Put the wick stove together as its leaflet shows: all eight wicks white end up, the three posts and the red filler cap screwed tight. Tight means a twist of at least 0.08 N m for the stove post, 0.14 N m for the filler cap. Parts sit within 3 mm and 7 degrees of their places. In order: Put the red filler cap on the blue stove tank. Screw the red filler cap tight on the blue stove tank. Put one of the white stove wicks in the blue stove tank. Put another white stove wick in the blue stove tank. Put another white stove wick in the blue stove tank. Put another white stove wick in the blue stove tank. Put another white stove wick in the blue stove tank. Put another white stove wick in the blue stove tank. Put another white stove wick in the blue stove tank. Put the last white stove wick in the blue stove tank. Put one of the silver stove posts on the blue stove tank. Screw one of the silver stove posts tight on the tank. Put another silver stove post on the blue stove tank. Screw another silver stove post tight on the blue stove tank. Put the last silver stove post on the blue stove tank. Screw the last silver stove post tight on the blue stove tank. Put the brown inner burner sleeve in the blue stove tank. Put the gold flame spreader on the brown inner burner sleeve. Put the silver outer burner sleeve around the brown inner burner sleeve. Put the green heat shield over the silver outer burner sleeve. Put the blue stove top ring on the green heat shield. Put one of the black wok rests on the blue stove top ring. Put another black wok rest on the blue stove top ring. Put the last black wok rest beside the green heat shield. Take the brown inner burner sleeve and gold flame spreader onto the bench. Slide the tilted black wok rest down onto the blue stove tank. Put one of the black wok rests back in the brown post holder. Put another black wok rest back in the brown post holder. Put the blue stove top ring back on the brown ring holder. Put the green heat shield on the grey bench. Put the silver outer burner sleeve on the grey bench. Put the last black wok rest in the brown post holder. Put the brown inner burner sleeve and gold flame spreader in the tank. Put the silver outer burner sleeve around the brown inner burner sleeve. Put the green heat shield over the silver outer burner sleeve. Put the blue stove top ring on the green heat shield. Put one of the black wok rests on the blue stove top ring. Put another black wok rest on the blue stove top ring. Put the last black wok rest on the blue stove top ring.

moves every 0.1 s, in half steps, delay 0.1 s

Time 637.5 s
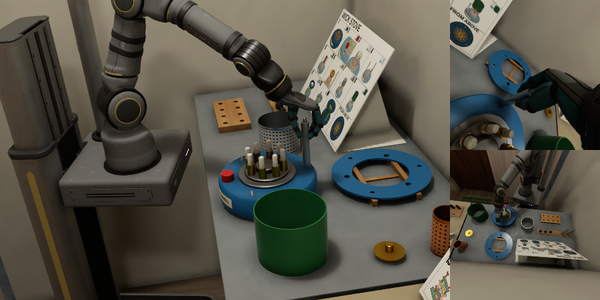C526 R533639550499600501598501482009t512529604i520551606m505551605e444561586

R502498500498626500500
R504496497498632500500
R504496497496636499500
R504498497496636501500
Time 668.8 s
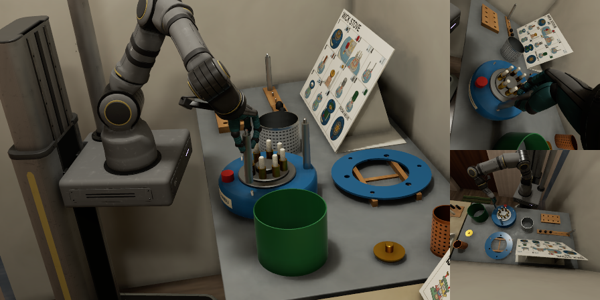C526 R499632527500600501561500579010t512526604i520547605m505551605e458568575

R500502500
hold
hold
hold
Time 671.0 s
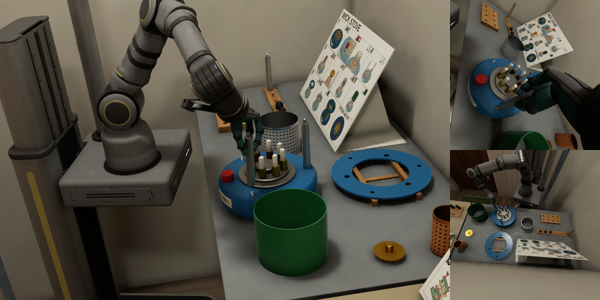C526 R500632525499600500561500579010t512526604i520547605m505551605e460569574

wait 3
R500502500
R502508500
R502514500
R502516500
R502516500
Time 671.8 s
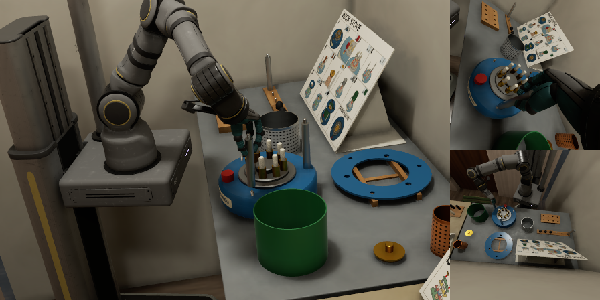C526 R501633526499600500561500579010t512526604i520547605m505551605e460569574

R502514500
R500512500t499511497m500493497
R500508500
R500506500
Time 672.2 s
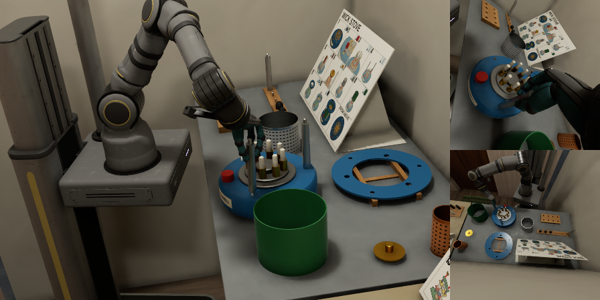C526 R501636525499600500561500579010t512526604i520547605m505551605e461570573

hold
hold
hold
R498500500500500498500t502513496i499495498m500491496
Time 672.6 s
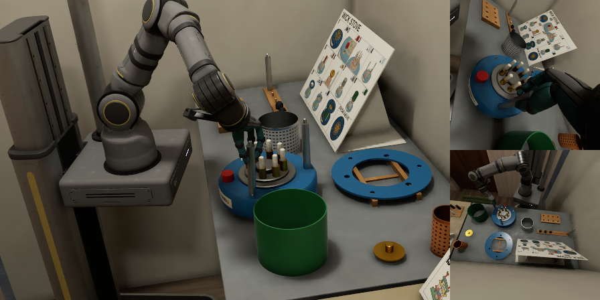C526 R501637526499600500561500579010t511526604i520547605m505551605e461570573

R498504498t502516494i499494497m500490495
R496506499
R498506498500508500500t502517494i499493497m499489495
R498502500500546500500e476482525
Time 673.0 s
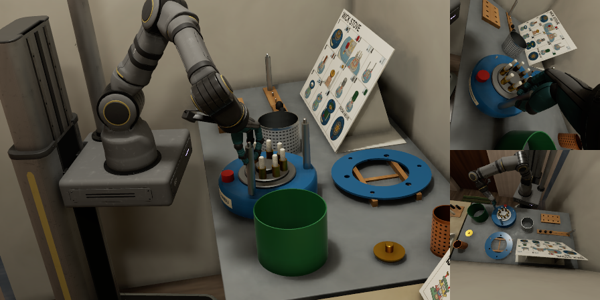C526 R500638525500600500561500579009t511526604i520547604m506551605e461570573

R502500500500588500500
R502500498500606500500e430458557
R500498498500600500500
R500498498500590500500e417466543
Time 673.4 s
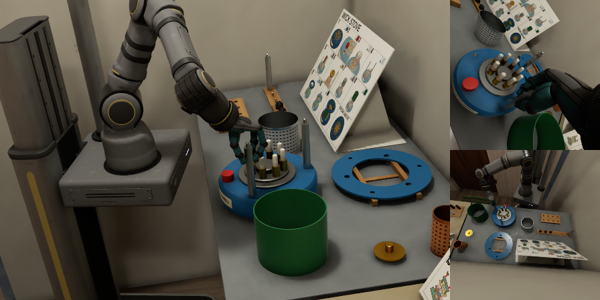C526 R500638526500600500591500542009t512527604i521546604m505550605e454565579

R500502498500592500500
R500502498500600500500
R500500498500610500500
R500500498500620500500
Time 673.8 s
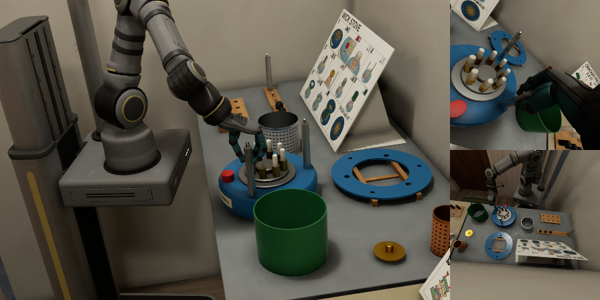C526 R500638526500600501599500485008t512527604i521546604m504551605e444562590

R498500498500630500500
R498500498500634500500
R498500498498636502500e595670612
R498500498500638502500t501514496m500487494
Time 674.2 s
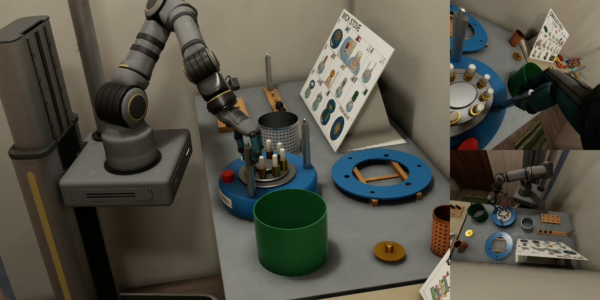C526 R501638526501600501560500420008t512528604i521547605m504552605e456577616

R498500498501638504500
R496502499500640502500e584638483
R496502499501638504500
R496502501501640504500e575576424
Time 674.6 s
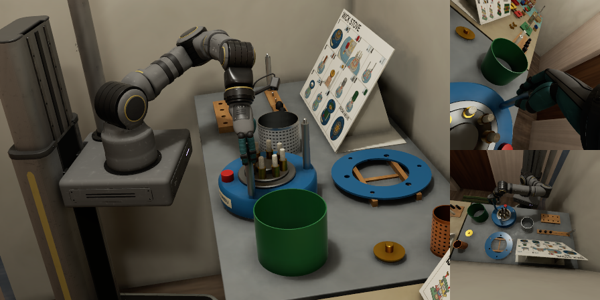C526 R501638525502600500481500402008t512528604i521547605m505552605e472605624

R496502501503638504500
R496502501502640502500
R496502503504622501500e538478403
R496502503502580502500t501516494i497491497m499486493
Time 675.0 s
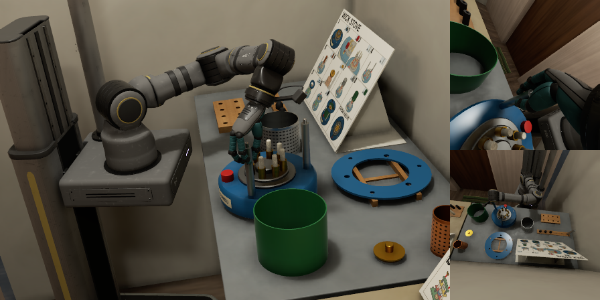C526 R500638525502600499414501449008t513528604i521547605m505552605e484615609

hold
hold
hold
R499502504504498501500t499514495i498492497m501489495e498488500
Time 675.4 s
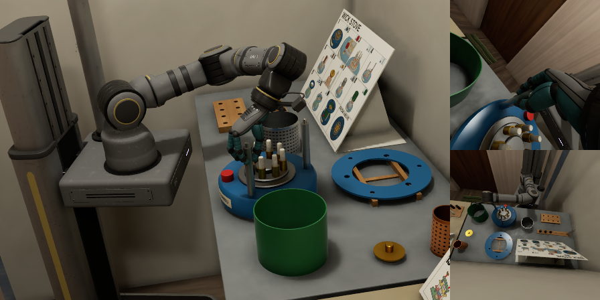C526 R500638525501600498404500471008t514528604i520547605m503550605e486612601

R499502504504490501500t499506498i499497499m501496498e492478510
R501502504504452501500t500499500i500501500m500501500
R501502504502410502500i500501500
R501502504500378502500t499498500i500501500m499502500
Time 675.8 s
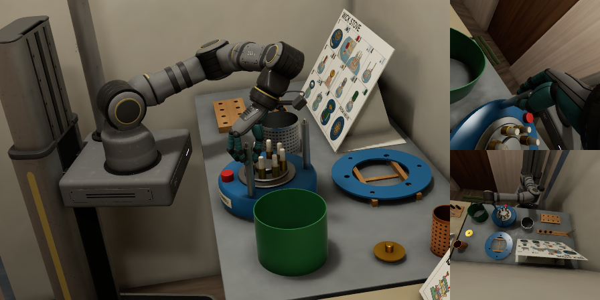C526 R500638525501600499410501457011t515527604i521549606m504552605e485609604

R498502502500368502500t499498500i500501500m500502500
R498504500500366502500t499495500i499503499m500504500
R498504500498366502500i500507499m501506500
R498504500498366502500t499497500i499507499m501504500
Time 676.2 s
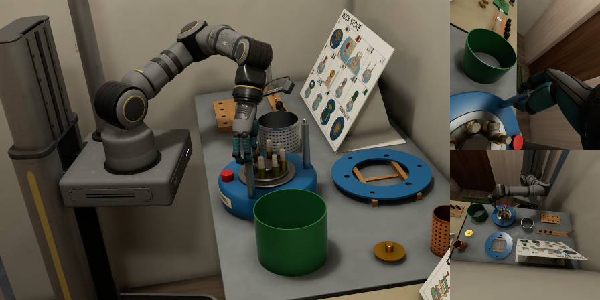C526 R500638526502600501467501406017t514523605i521552605m503555605e473600619

R500502500498364502500i499504500m501501500e383356474
R500500498498364502500m501499500
R500502498498366500500e362350378
R498502498498368500500i500499500
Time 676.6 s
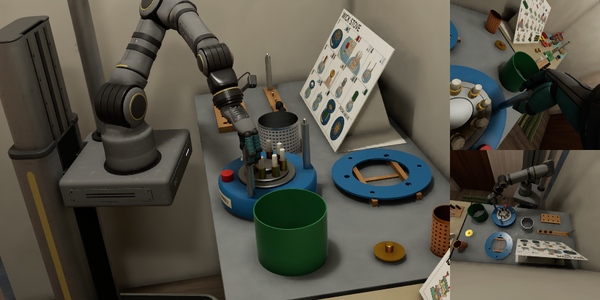C526 R500637526501600501547500412023t513522605i520558605m505557605e453577617

R497506496498368500500e400420342
R499508496498366500500e438456349
R501504496500366500500e461480351
R502498498500366498500
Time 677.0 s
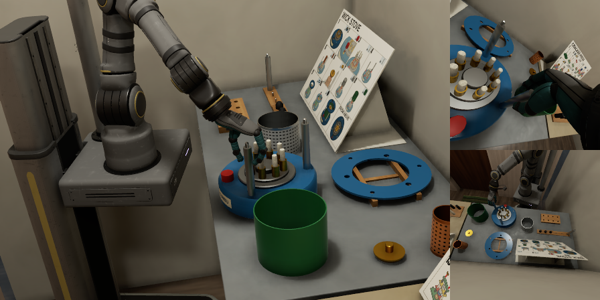C526 R500639526500600500596500473023t513521605i520557605m505557605e434560591

R502494498500366498500e450518328
R500496498500366498500
R500500498500374500500t500503500i500498500m500497500
R499502496500412500500t500505500i500496500m500495500
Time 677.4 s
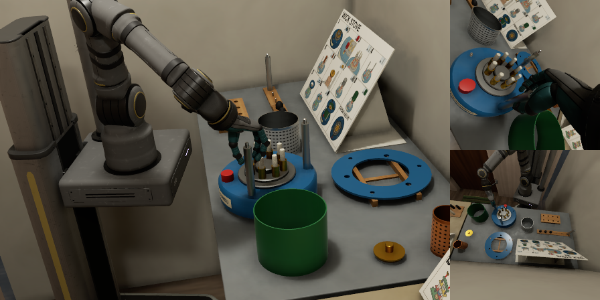C526 R500638526501600500585499552022t513521605i520557605m505557605e426561562

R502502498500456500500
Rt499505500i500496500m500495500
R500498502500498502500t499500500i500496500m500495500
Ri500496500m500495500
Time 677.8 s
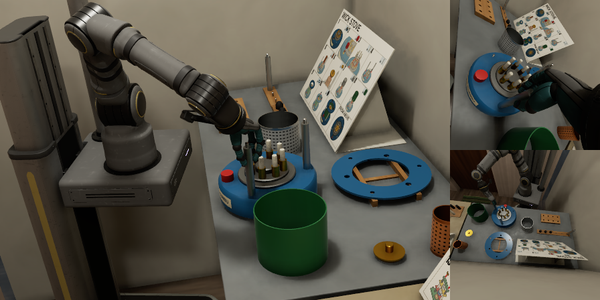C526 R500638525501600500566499575014t513525605i520553605m505551605e426567549

Ri500495500m500500499
Rt500502499i500498500m500498499
R500500500500508500500t501510498i499498499m500495498e503492514
R502500500500546500500t501515496i499495498m500492497e498472551
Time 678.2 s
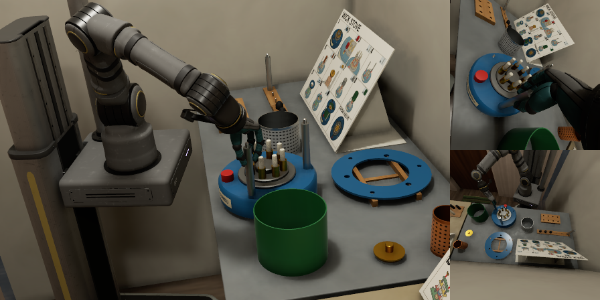C526 R500638525500600500566500575013t513524605i520550606m505551606e426567549

R502498502500590500500t501515496
R500498502500622500500i499494498m500492497
R500500502500632500500t502516495
R500500500500634500500t503518494i499494498m499491496e563484685
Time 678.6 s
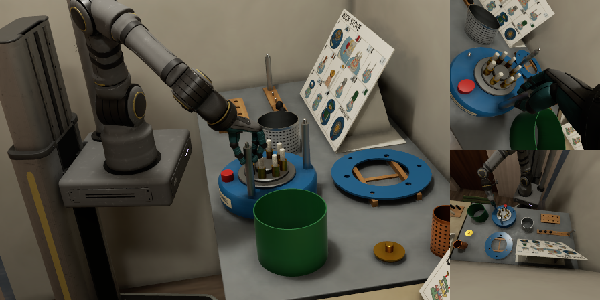C526 R500638525500600500595500531010t511526605i520549605m506550606e426561563

R500500500500634500500t504519493i499493497m499489495
R500498500500634500500t504520493
R500498502500634500500t504519493
R502498502500634500500i498492497
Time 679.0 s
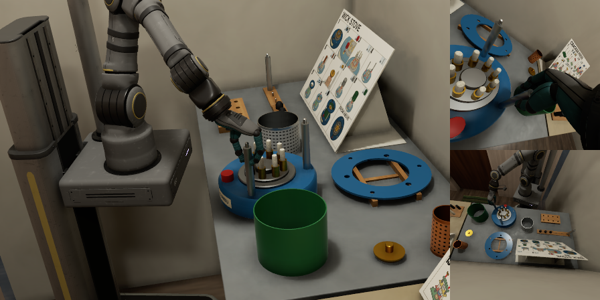C526 R500638525500600500588500452010t512527604i521549605m506550606e437561594

R502500502500634500500
R502500502500634500500
R502500502500636500500
R502500502500636502500
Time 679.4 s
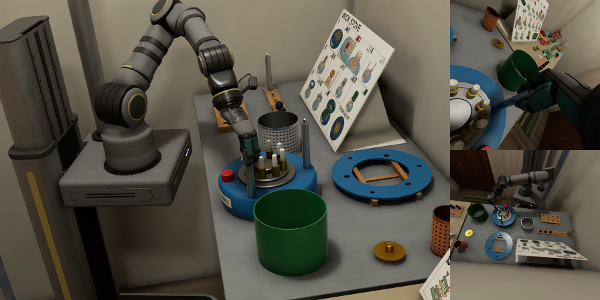C526 R500638525501600500525500403010t512527604i521550605m506550606e458583621

R502500500500636502500
R502500500502636502500e586588438
R502500502502636500500
R502500502502636502500
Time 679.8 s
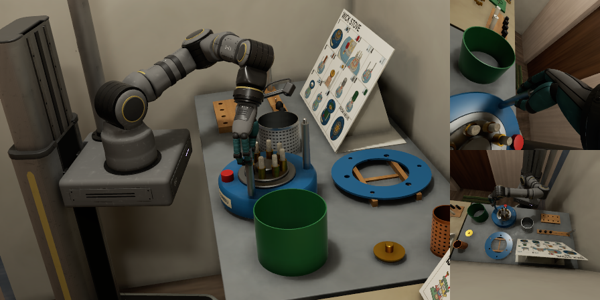C526 R500638525501600500446501416010t512527604i521549605m506550606e476606619

R500500502502628502500t504518493m499488494
R500500500502588502500
R500500502500544502500
hold
